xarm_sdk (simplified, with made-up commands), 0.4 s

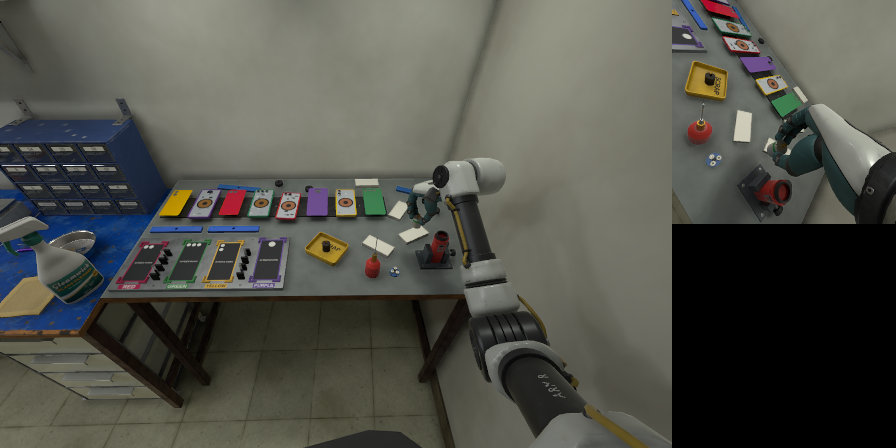R 600 -368 162, 4 2 -100, 97 26 4, 16, tips 15 30 124, 24 61 125, 6 62 126, -10 43 56, -22 42 51. Base. Head -13 42. Camera 85 -23 682, 71 -16 -69, -22 -98 0
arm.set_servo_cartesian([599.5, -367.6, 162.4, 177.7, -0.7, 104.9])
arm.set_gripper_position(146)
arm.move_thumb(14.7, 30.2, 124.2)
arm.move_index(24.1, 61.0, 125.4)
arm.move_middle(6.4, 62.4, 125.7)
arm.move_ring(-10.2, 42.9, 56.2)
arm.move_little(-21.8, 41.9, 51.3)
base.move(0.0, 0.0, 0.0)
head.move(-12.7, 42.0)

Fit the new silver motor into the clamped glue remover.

arm.set_servo_cartesian([568.1, -435.8, 155.5, 177.5, -0.5, 90.4])
arm.set_gripper_position(16)
arm.move_thumb(16.0, 47.0, 119.1)
arm.move_index(22.6, 53.3, 123.0)
arm.move_middle(6.0, 53.4, 122.3)
arm.move_ring(-10.5, 42.3, 55.6)
arm.move_little(-21.4, 41.9, 51.4)
